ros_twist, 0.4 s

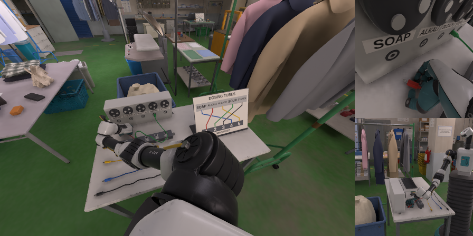R 576 -426 819, 26 -3 -96, -35 -93 -7, 14, tips 18 27 107, 17 68 108, 6 43 74, -10 40 66, -22 39 59. Base. Head -67 45. Camera 29 -79 1514, 27 -65 -71, -92 -39 1

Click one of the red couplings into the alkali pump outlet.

twist: {linear: {x: 0.000, y: 0.000, z: 0.000}, angular: {x: 0.00, y: 0.00, z: 0.00}}
gripper: {position: 0.007}
thumb: {thumb_x: 0.000, thumb_y: 0.013, thumb_z: 0.000}
index: {index_x: 0.004, index_y: -0.016, index_z: 0.000}
middle: {middle_x: 0.000, middle_y: 0.000, middle_z: 0.000}
ring: {ring_x: 0.000, ring_y: 0.000, ring_z: 0.000}
little: {little_x: 0.000, little_y: 0.000, little_z: 0.000}
cmd_vel: {linear: {x: 0.000, y: 0.000}, angular: {z: 0.000}}
head: {pan: 0.00, tilt: 0.00}
